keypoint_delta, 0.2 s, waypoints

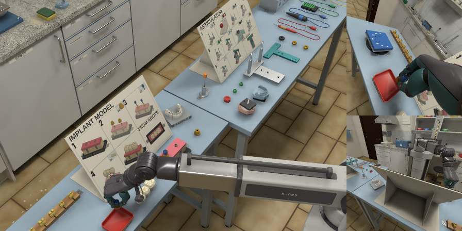R -200 1236 789, 0 100 0, -100 0 8, 10, tips 15 35 122, 24 61 123, 6 59 122, -8 28 64, -17 31 56. Base. Camera 2227, -1 71 70, 100 1 0

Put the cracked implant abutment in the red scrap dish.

R495528491488500500508499498t502517493i498492498m500493498r500500499l501500501 B500500500
